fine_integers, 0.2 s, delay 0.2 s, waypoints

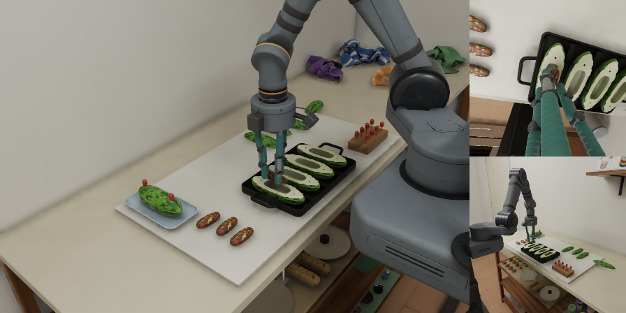R 431 24 87, 0 0 -100, 86 -51 0, 32. Base. Camera -132 727 671, 61 -61 -51, -73 -68 -6
43118,2410,8750,27298,15487,-17,3215,0,0,0

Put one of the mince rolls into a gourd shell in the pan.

43038,2433,8354,27011,15899,7,3144,-28,-20,10
